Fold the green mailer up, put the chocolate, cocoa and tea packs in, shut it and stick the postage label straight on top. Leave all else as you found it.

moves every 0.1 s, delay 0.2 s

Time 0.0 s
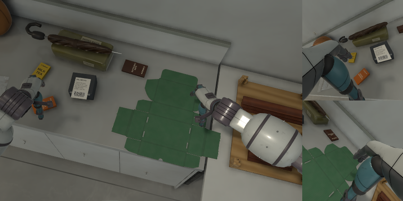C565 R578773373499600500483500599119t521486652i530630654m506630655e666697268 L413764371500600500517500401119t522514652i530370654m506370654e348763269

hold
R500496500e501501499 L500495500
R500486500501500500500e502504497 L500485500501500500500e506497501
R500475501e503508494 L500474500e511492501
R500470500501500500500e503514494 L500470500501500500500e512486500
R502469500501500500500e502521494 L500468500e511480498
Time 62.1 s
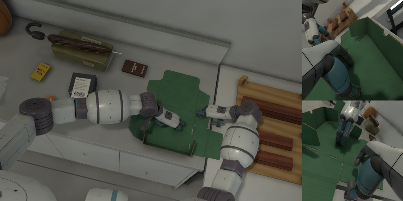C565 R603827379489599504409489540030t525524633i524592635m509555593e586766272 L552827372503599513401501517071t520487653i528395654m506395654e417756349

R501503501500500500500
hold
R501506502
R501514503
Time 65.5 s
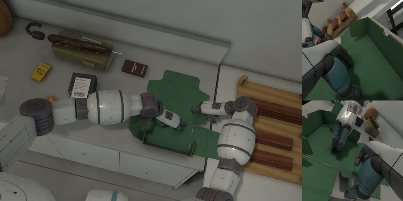C565 R594821382491599505409490539026t524527630i524592635m509555593e585767272 L553827371503599513401501517072t520489653i528397654m506395654e417756349

R476503508t501498504
R476506508t501496504
R477511507t500495505
R480517507t500493505
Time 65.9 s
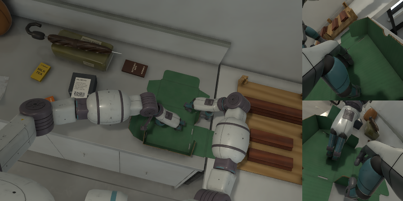C565 R584818385491599505409490540024t525529630i524592635m509555593e583770271 L553827371503599513401501517072t520488653i528396654m506395654e417756349

R483521507t500492505
R484518507t500496502
R485516507
R488517505t500499500
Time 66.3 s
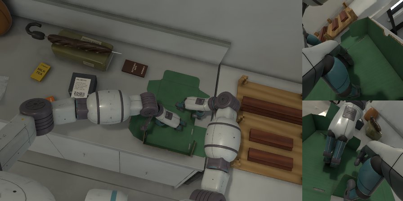C565 R575824387490599504409489540031t525522635i524592635m509555593e579774272 L553827371503599513401501517072t520489653i528397654m506395654e417756349

R491517504t500500499
R493517503t500501498
R499508502 L497516500
R507493499t500502499 L494516502
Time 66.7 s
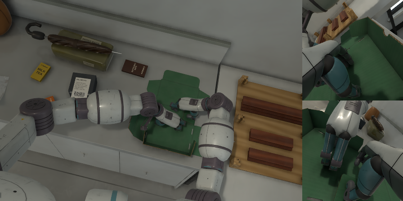C565 R570830388490599505409489539032t525521635i524592635m509555593e576776273 L553827372503599513401501517072t521489653i528397654m506395654e417756349

R514480497t500501499 L494515502
R519474495t500501499
R522481495498498500500t500504500i501496500 L496516501500500501500
R524496496495496499500t500507500i501493500
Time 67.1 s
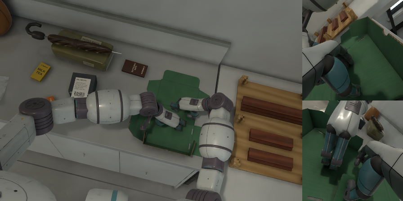C565 R573825387490599505409489540030t525523633i524592635m509555593e579773271 L552827372503599513401501517071t521486653i528394654m506395654e416756349

R523510497493494498500t500510500
R524513498492494497500t499505500i500495500
R524512498492494497500i500495500
R524512497492493497500
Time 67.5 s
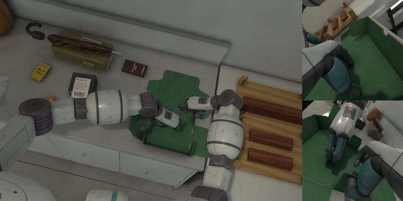C565 R583823385492600498406493534019t525531633i525586635m509555593e582768278 L552827372503599513401501516071t521486653i529394654m506395654e416756349

R518510498494495497500t500501500
R510505500497498498500t500503500
Rt500499500i500499500m500500499
Rt501502499i501496499m500500497
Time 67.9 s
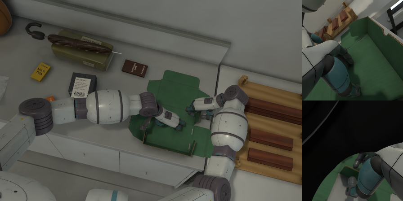C565 R591827384496599489404499527016t524532633i526582635m509555593e583764285 L552827372503599513401501516071t521486653i529394654m506395654e416756349

Rt500502500i500501500m500499500
Rt500503499i500498499m500499500
Rt500501500i500502500m500500501
R502504502
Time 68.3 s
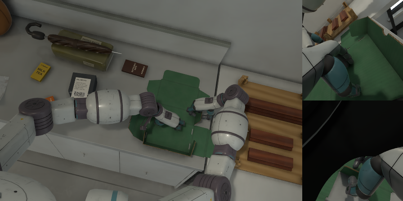C565 R591826384497599489404500527013t524534633i526580635m509554592e583764285 L552827372503599513401501516071t521486653i529394654m506395654e416756349

Ri500502501
hold
hold
Rt500501500i500498500
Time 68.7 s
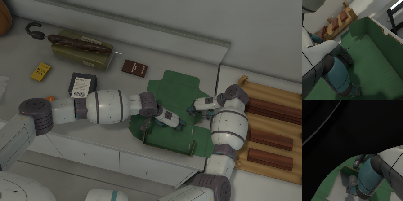C565 R592827384497599489404500527013t524535633i526582635m509554593e583764285 L552827372503599513401501516071t521486653i529394654m506395654e416756349

Rt500505500i500495500
hold
Ri501495500
Ri501495500
Ri501495500
